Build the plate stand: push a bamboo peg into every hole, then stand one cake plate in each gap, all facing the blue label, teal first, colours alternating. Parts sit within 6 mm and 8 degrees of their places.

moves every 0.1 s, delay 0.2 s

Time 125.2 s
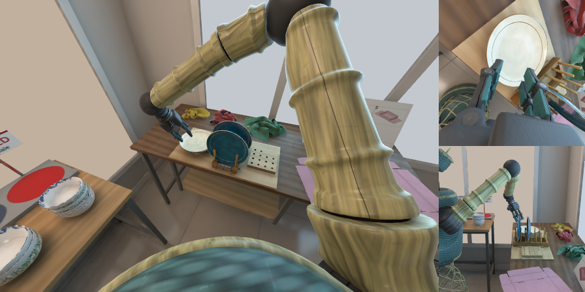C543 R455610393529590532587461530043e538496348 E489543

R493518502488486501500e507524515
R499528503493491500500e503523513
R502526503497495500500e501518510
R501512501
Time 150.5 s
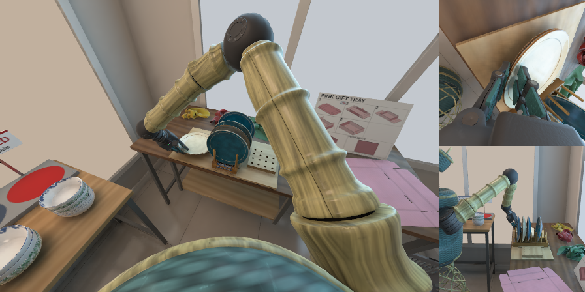C543 R450634393543583536564444553018e516511352 E489543

R497497498503501497500e491500497
R497497497503500497500
R497497497503500496500
R496497497503500496500
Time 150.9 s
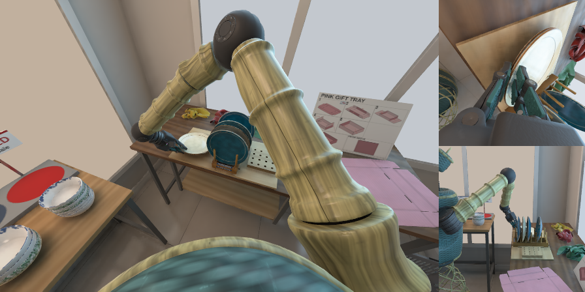C543 R449633392549578540560437549013e510511350 E489543

R496498497503500496500
R496498497503499496500
R496497496504499495500
R495496496506500493500e481503492
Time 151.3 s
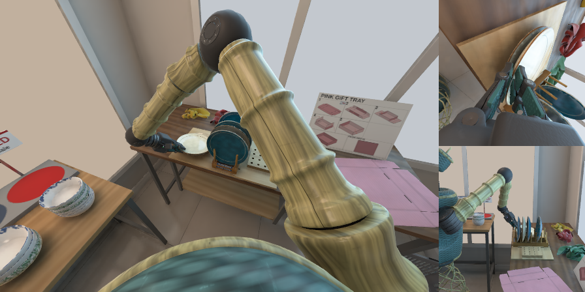C543 R447631391555570545555429544007e502510346 E489543

R494494495508500491500e481510495
R495493496508500490500e484513498
R497495497506500493500e488509498
R498497498503500497500e494503499
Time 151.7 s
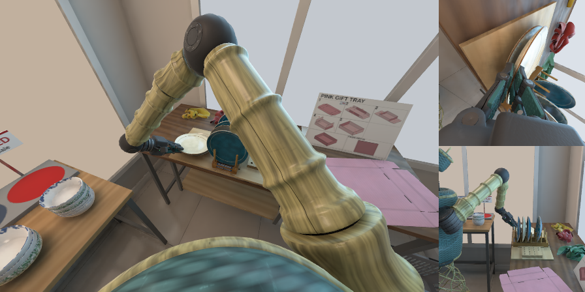C543 R445630389561560551547420538006e495512343 E489543

R500498499
R500499500501500499500
R500499500
R499493502504503500500e504504504
